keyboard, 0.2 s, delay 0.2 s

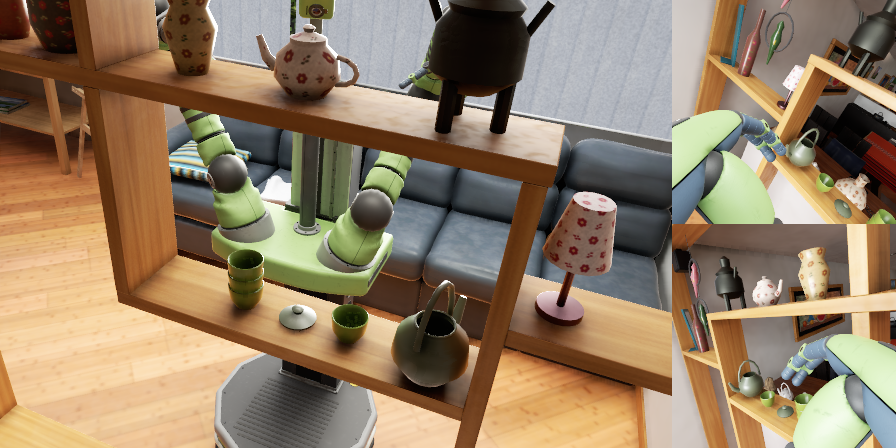R -224 392 1259, 71 67 -22, 3 -35 -94, 118, tips 15 -28 141, 23 110 144, 6 110 144. L 222 391 1242, -63 58 -52, -62 4 79, 118, tips 15 27 141, 23 -110 144, 6 -110 144. Camera 721, 3 51 86, 100 -6 0

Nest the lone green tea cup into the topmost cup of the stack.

-
